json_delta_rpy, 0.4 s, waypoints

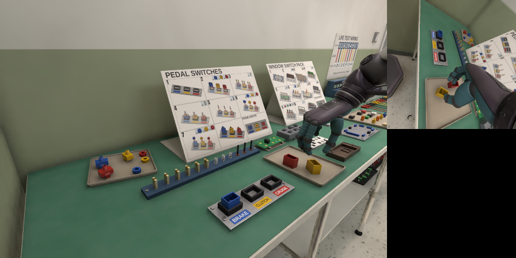R 253 -409 78, 0 0 -100, 83 55 0, 34, tips 15 22 124, 24 72 125, 7 71 125, -10 41 66, -21 39 59. Base. Camera 265 191 330, 50 -78 -36, -84 -54 0

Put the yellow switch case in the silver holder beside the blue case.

{"arm": {"position": {"x": -3.4, "y": -5.5, "z": -43.1}, "rotation": {"roll": 0.1, "pitch": 0.0, "yaw": 0.7}, "thumb": {"thumb_x": 0.1, "thumb_y": 0.2, "thumb_z": 0.1}, "index": {"index_x": -0.2, "index_y": 0.4, "index_z": 0.1}, "middle": {"middle_x": 0.0, "middle_y": -0.1, "middle_z": 0.0}, "ring": {"ring_x": 0.0, "ring_y": 0.0, "ring_z": -0.5}, "little": {"little_x": 0.8, "little_y": -0.2, "little_z": 0.1}}}
